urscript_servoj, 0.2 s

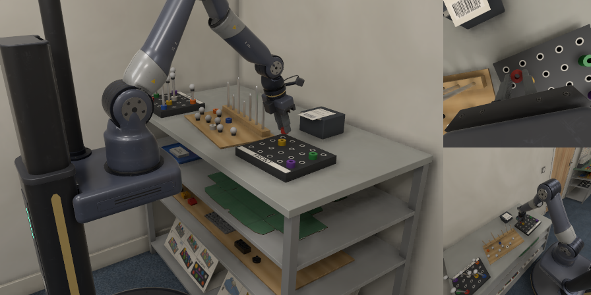R joints 4 41 92 1 30 -2, 570 -35 78, 30 -1 -95, -5 -100 0, 25. Torso joints 527. Base. Camera -286 -1011 556, 49 78 -39, 84 -54 -2
servoj([0.0744, 0.7073, 1.5982, 0.0200, 0.5289, -0.0370])
rq_move(198)
set_torso([0.527])
set_base([0.000, 0.000, 0.0000])

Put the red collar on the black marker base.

servoj([0.1805, 0.7361, 1.5320, 0.0762, 0.5713, -0.2128])
rq_move(221)
set_base([0.000, 0.000, -0.0005])
